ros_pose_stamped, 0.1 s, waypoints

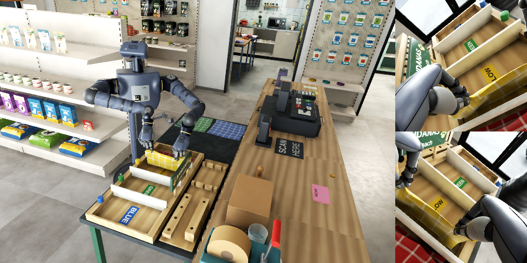R 594 -11 125, 4 16 -99, 90 -44 -4, 0, tips 15 43 126, 16 54 126, 6 45 63, -10 43 56, -22 42 50. L 696 109 116, -8 -3 -100, -78 62 4, 0, tips 17 -39 125, 22 -50 126, 7 -48 126, -10 -43 56, -22 -42 51. Base. Camera 1810 -199 929, -82 31 -49, 33 94 5
right_pose: {position: {x: 0.5940, y: -0.0112, z: 0.1247}, orientation: {x: -0.848, y: -0.524, z: -0.058, w: 0.060}}
right_gripper: {position: 0.0000}
right_thumb: {thumb_x: 0.0152, thumb_y: 0.0427, thumb_z: 0.1257}
right_index: {index_x: 0.0162, index_y: 0.0535, index_z: 0.1262}
right_middle: {middle_x: 0.0065, middle_y: 0.0447, middle_z: 0.0632}
right_ring: {ring_x: -0.0100, ring_y: 0.0432, ring_z: 0.0558}
right_little: {little_x: -0.0218, little_y: 0.0418, little_z: 0.0505}
left_pose: {position: {x: 0.6962, y: 0.1095, z: 0.1161}, orientation: {x: 0.435, y: -0.899, z: -0.005, w: 0.041}}
left_gripper: {position: 0.0000}
left_thumb: {thumb_x: 0.0166, thumb_y: -0.0391, thumb_z: 0.1249}
left_index: {index_x: 0.0223, index_y: -0.0501, index_z: 0.1256}
left_middle: {middle_x: 0.0070, middle_y: -0.0481, middle_z: 0.1260}
left_ring: {ring_x: -0.0105, ring_y: -0.0428, ring_z: 0.0559}
left_little: {little_x: -0.0219, little_y: -0.0418, little_z: 0.0511}
base: {forward: 0.0000, left: 0.0000, turn_left: 0.000}

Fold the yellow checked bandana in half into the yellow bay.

right_pose: {position: {x: 0.5792, y: 0.0007, z: 0.1287}, orientation: {x: -0.848, y: -0.524, z: -0.055, w: 0.065}}
right_gripper: {position: 0.0002}
right_thumb: {thumb_x: 0.0180, thumb_y: 0.0696, thumb_z: 0.1150}
right_index: {index_x: 0.0213, index_y: 0.0280, index_z: 0.1149}
right_middle: {middle_x: 0.0065, middle_y: 0.0447, middle_z: 0.0630}
right_ring: {ring_x: -0.0104, ring_y: 0.0428, ring_z: 0.0559}
right_little: {little_x: -0.0213, little_y: 0.0415, little_z: 0.0510}
left_pose: {position: {x: 0.6818, y: 0.1214, z: 0.1207}, orientation: {x: 0.435, y: -0.899, z: -0.008, w: 0.044}}
left_thumb: {thumb_x: 0.0172, thumb_y: -0.0627, thumb_z: 0.1146}
left_index: {index_x: 0.0199, index_y: -0.0377, index_z: 0.1205}
left_middle: {middle_x: 0.0046, middle_y: -0.0360, middle_z: 0.1187}
left_ring: {ring_x: -0.0106, ring_y: -0.0424, ring_z: 0.0562}
left_little: {little_x: -0.0214, little_y: -0.0415, little_z: 0.0513}
base: {forward: 0.0000, left: 0.0000, turn_left: -0.001}
